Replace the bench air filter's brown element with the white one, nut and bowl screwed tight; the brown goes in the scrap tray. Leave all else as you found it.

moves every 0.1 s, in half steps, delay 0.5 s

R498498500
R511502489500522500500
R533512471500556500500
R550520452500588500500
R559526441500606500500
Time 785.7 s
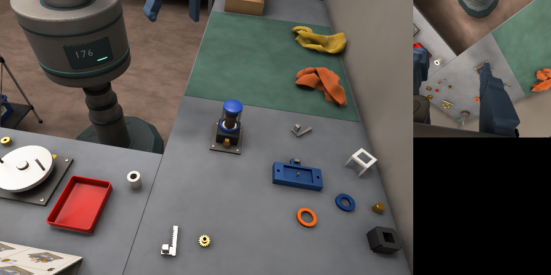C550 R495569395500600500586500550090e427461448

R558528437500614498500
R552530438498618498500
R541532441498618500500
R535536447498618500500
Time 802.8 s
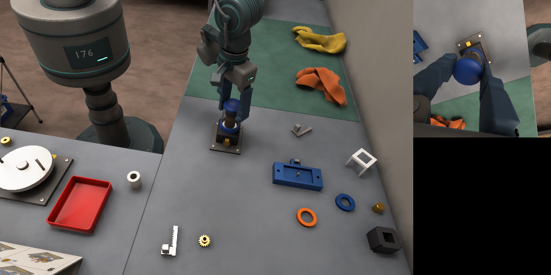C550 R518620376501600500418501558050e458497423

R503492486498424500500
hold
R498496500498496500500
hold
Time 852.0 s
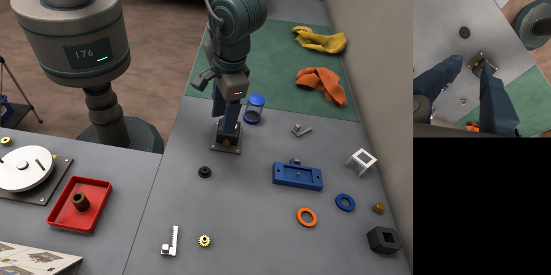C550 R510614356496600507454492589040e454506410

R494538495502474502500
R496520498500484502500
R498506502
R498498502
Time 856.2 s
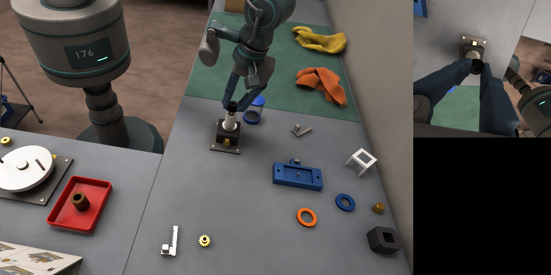C550 R520614373483598504404482523022e464506422

R499508492500426500500
R497504492500426500500
R499502494498428500500
R501502494498428500500
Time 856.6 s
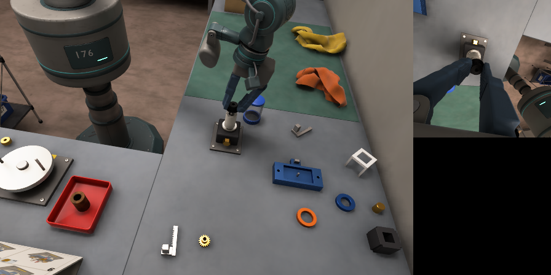C550 R520614373483598504404482522022e464506422

R503502494500426500500
R503500494500430500500
R502498496500456498500
R500496500
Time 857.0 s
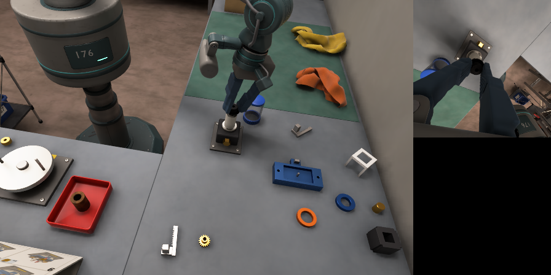C550 R521616371483598495406483471022e464504424

hold
R498496502498500500500
hold
hold
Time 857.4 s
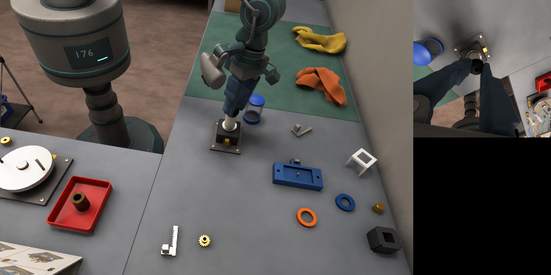C550 R521617370487598488431482430022e463502425

R498502502
R498506502502508500500
R495506506502550500500
R491502509500594498500
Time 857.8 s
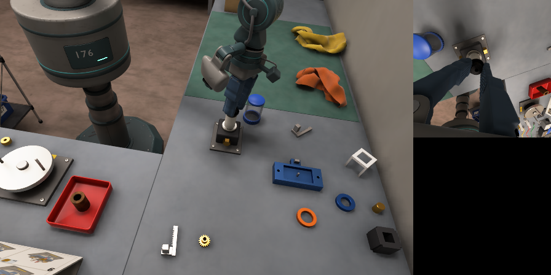C550 R521617370488598487433482428022e463502426

R493498511498620498500
R495498514500626498500
R497498514500626498500
R501498514500626498500
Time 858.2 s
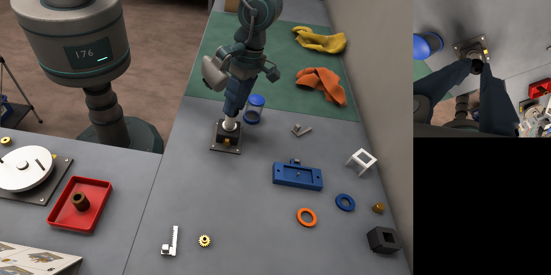C550 R521618370487598488430482431022e464504425

R503498512500626500500
R505498510500626500500
R507498509500624498500
R507498507500624498500
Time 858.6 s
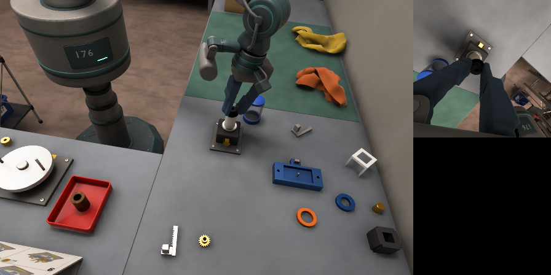C550 R520618372483598501402483505022e465508422

R510498505500624498500
R510498501500624500500
R510498499500624500500
R508498497500616500500
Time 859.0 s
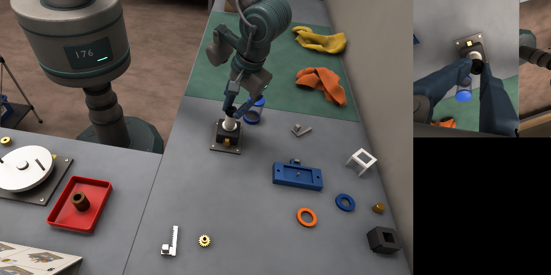C550 R522618375489599513442483580022e463508419

R504498498500576500500
R498498500500532500500
hold
hold
